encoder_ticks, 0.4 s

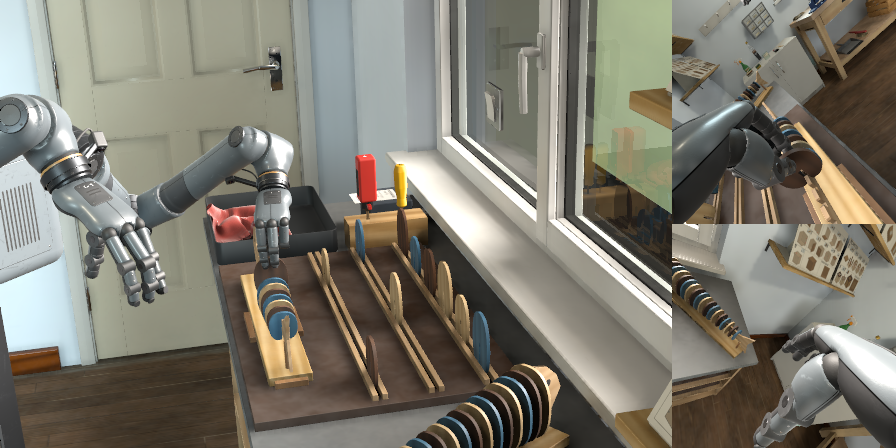R joints 80 61 -42 90 -111 92 -139, 605 -135 1209, 0 0 -100, 100 0 0, 96, tips 17 -13 122, 29 106 123, 6 107 125, -18 107 121. L joints -24 37 48 127 95 -97 -48, 335 442 974, 11 -13 -99, -64 75 -16, 0, tips 17 -37 123, 24 -54 124, 6 -52 125, -13 -42 56. Torso joints 662. Base. Camera 1608 -945 1727, -58 73 -34, 79 61 -5
2959,2742,1571,3074,785,3094,466,96,17,-13,122,29,106,123,6,107,125,-18,107,121,1779,2467,2595,3489,3131,941,1504,0,17,-37,123,24,-54,124,6,-52,125,-13,-42,56,662,0,0,2048

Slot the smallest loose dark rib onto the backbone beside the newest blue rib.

2959,2743,1571,3074,785,3094,466,96,17,-13,122,29,106,124,6,107,125,-18,107,121,1771,2451,2571,3482,3107,958,1477,0,22,-72,104,23,-36,115,6,-34,113,-13,-42,57,662,0,0,2048
